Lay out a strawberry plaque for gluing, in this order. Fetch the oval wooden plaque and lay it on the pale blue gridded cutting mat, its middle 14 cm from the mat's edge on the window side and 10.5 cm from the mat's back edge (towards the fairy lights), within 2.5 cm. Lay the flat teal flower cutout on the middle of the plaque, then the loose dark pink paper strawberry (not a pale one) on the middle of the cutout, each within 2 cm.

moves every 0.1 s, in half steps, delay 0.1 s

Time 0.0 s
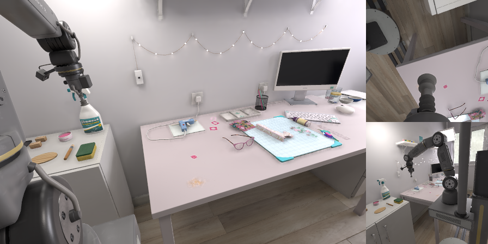C526 R418542375504600504478497598040e442467294

hold
R494502501501504502500
R486508503501512502500
R473514505502520504500
R462520509505528504500
R455524509505534506500
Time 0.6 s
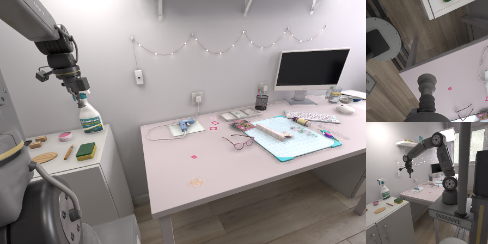C526 R412545376502600505493495600040e440468296

R454526510505536509500
R454526510504536507500
R454524510504536507500
R453526509505536509500
R454524508503536510500
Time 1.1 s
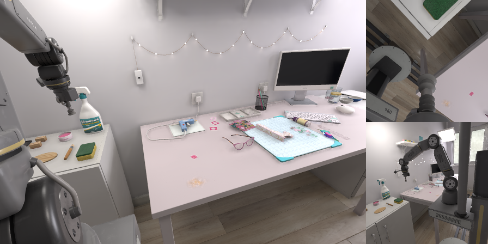C526 R399552379498600509528492596040e434470301

R453524509503536510500
R454526510503536510500
R454526510502536508500
R454526510500536509500
R453524509501536511500
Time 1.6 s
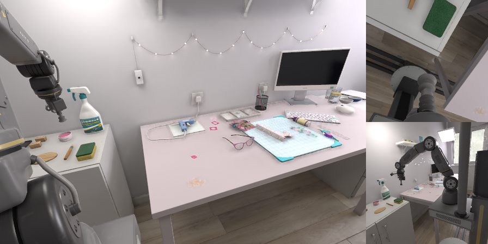C526 R386559381493599512560494580040e427474306

R454524510501536511500
R453524509501536511500
R454526510501536511500
R454526510501536511500
R453526509499536512500
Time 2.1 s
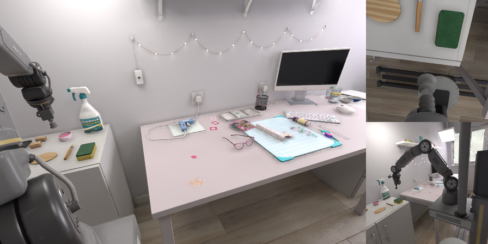C526 R373566384488598516584501555040e419478309

R453524509499536512500
R455524509499534512500
R454526510500534513500
R453526509498536514500
R454524510497536513500
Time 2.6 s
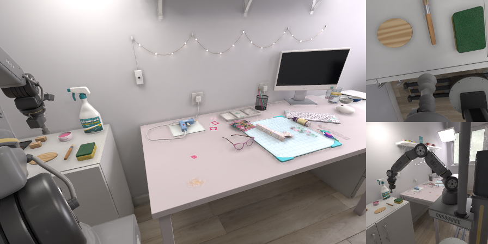C526 R360573387483596520597512523040e411484312

R455526509497534513500
R455528509497534513500
R454526508497534513500
R455526509496534513500
R457528509496534513500
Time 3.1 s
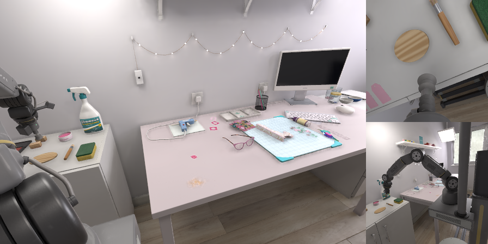C526 R347580390479595523597524490040e402492314

R460530509496536513500
R461530507496534513500
R465532507496534513500
R467534506494534514500
R471536506494534514500
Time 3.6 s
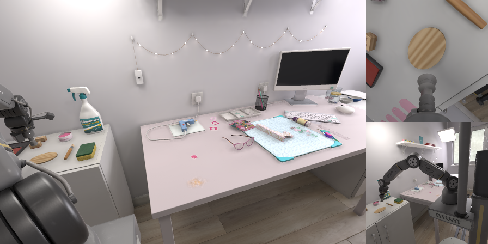C526 R336590392475593526582535455040e394502316

R478538505493534513500
R484534504494528510500
R492528502495518507500
R498516501497510504500
hold
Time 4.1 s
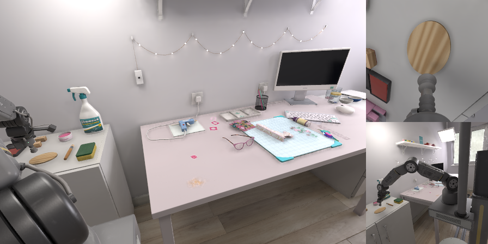C526 R333597393474593527569538438040e390508317

hold
hold
R500508504496500497500
R497516508492500493500
R494524514486500487500
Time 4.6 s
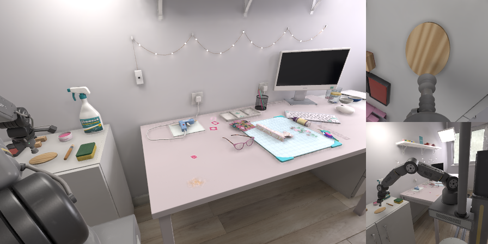C526 R333600394477595523570532437040e389511318

R494530519482500482500
R495534521481500481500
R496534518483500484500
R495530512487500489500
R497528508492500493500
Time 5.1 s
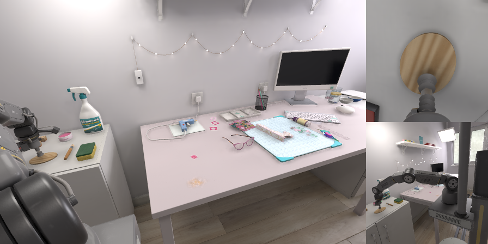C526 R332608398491599509573513433040e387531328

R500524504
R500522500
R499512498500500500500
hold
hold
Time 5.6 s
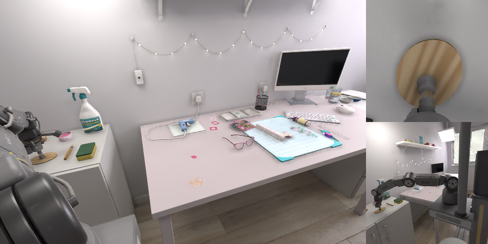C526 R331612398492599508574511433040e387537329

R500504500500500500460
hold
hold
hold
hold
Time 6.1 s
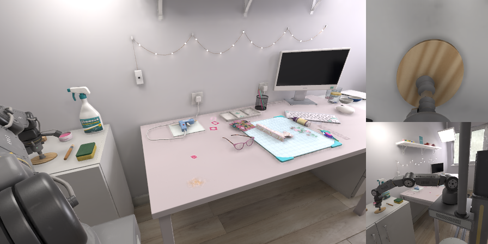C526 R331612398492599508574511433000e387537329

hold
hold
hold
R500486500505500504500
R501468502512500510500
R508442503518500518500
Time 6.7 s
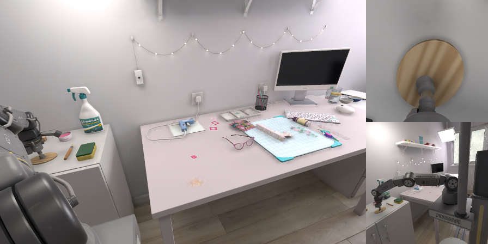C526 R332610399490599510573514433000e387531327

R521428502522500520500e509390457
R548432502522500516500e522392459
R573446503519502511500
R592470504511502503500
R602488506505500497500
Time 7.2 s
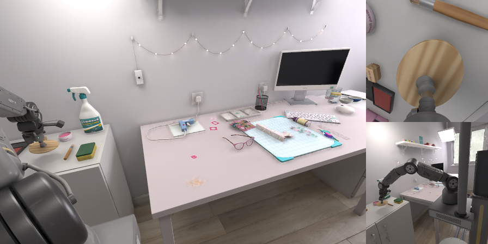C526 R344594399477593528569536438000e395503319

R606498509501502493500
R605500507501502493500
R604500505501500493500
R605500507501500493500
R607500508501502493500
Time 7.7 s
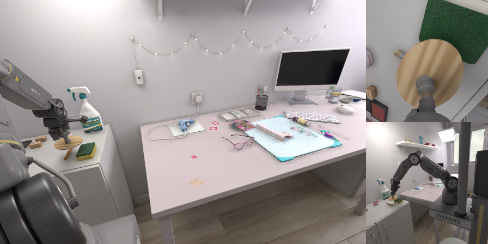C526 R373593401482594530571533438000e407493321

R605500507503502492500
R605500507503502492500
R605502507501502493500
R605500507501502493500
R605500507501502493500
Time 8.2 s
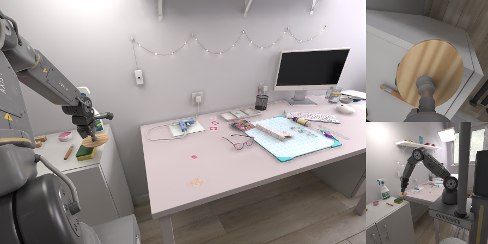C526 R403593403489594531572529437000e419487324

R605500507501500493500
R605500507501500493500
R605500507503502492500
R605500507503502492500
R602500506502502495500
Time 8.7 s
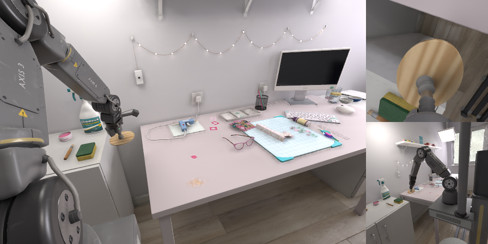C526 R432593404496594533573525437000e432485327

R596500507502502495500
R574500504502500495500
R549500504
R523500502
R507500501
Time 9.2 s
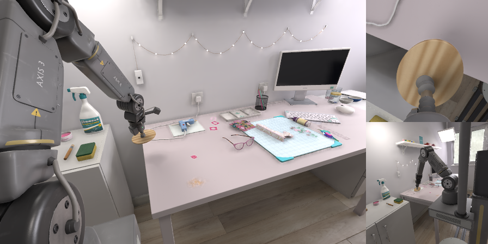C526 R452593406500594534574523437000e441485329

hold
hold
B500498500
B500494500
B500487500
B500480500
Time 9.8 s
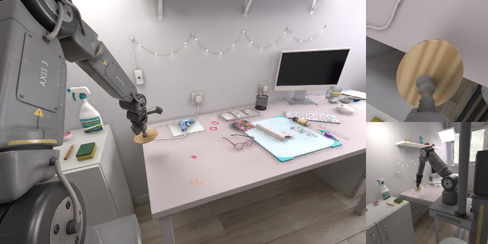C526 R454593406500594534574523437000e443485330

B500473500
B500466500
B500460500
B500455500
B500450499
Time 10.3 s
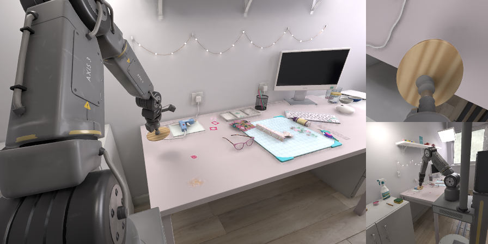C526 R471593411500594534574523437000e462485335

B500445499
B500441500
B501438500
B501435500
B500432500
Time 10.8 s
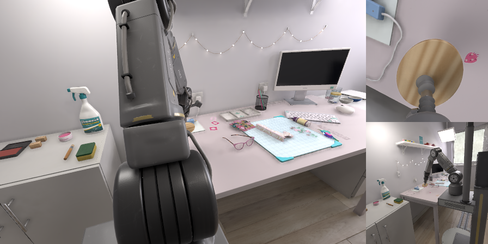C526 R502593421500594534574523437000e494485345

B500430500
B500429499
B500429499
B500429500
B500430500
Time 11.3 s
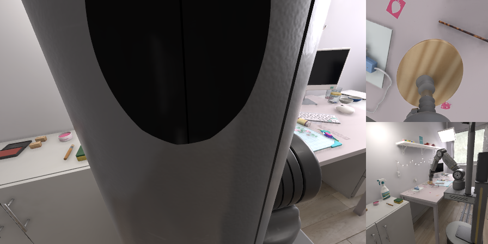C526 R540593432500594534574523436000e532485356

B501432500
B501435500
B500438500
B500441499
B500445499
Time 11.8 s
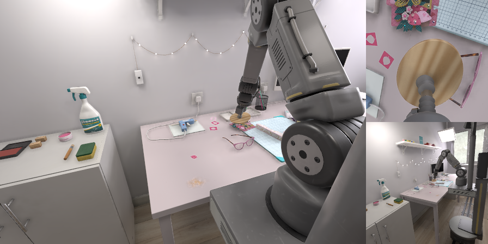C526 R575593443500594534574523437000e566485367

B500450500
B501455500
B501460500
B500466500
B500473500
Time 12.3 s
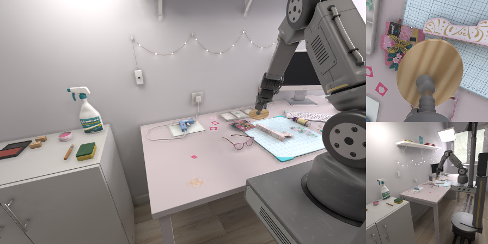C526 R600593451500594534574523436000e589485374

B500480500
B500487500
B500493500
hold
hold
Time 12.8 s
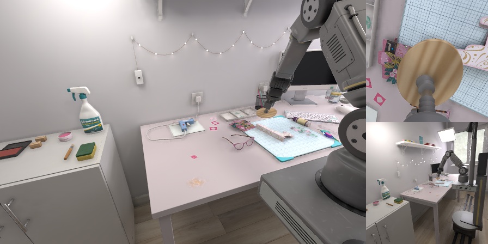C526 R607593453500594534574523436000e595485376

R503502501
R513508507497500499500
R528516515
R546528524495500498500
R562536533492500497500
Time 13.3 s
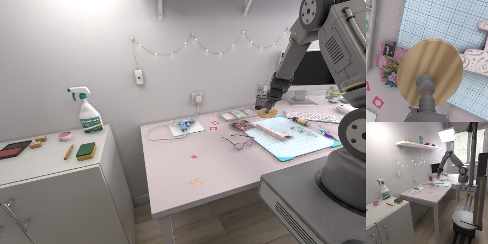C526 R612596455501595532574521436000e597488380

R571544538490500498500
R574546538487500497500
R570550536486500498500
R561554531484500499500
R542556521480500501500
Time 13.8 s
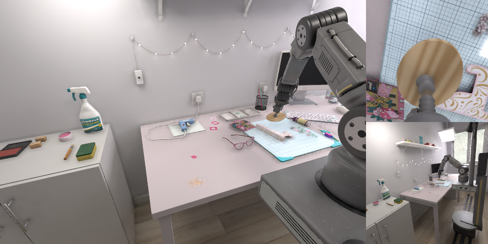C526 R631609465502598520574511434000e606506395

R522554511477500503500
R507544505481500503500
R500534500487500502500
R499526498494500501500
R500522500498500501530
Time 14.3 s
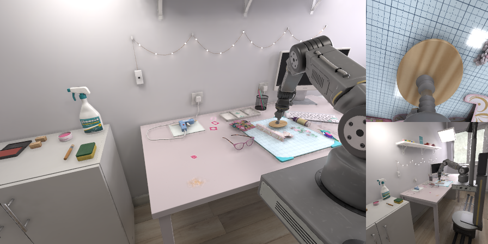C526 R635621467501600503574502433000e608520401

R500516500
hold
hold
hold
hold
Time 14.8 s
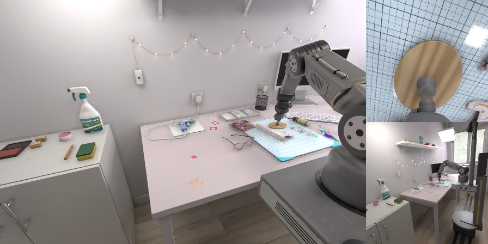C526 R635623467500600503574502433040e609521401

hold
hold
R498490501506500499500
R500476500514500497500
R503458496522502495500
R512444494530502493500
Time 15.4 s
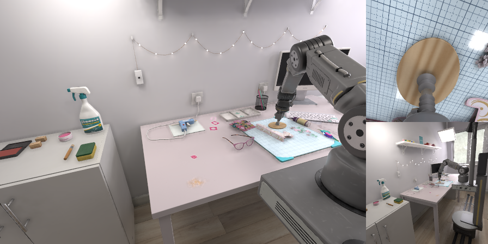C526 R635618467502599513574507433040e608514399

R531442486532506492500
R552450475528512493500
R572470465520516494500
R587490460510518497500
R594502456504520498500
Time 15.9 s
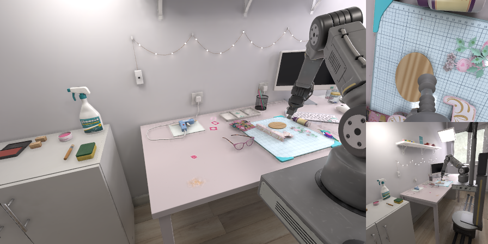C526 R651608459511594533566518427040e616499389

R594508456500520500500
R594510456500520500500
R594510456500520500500
R592510455500520500500
R586510458500518500500
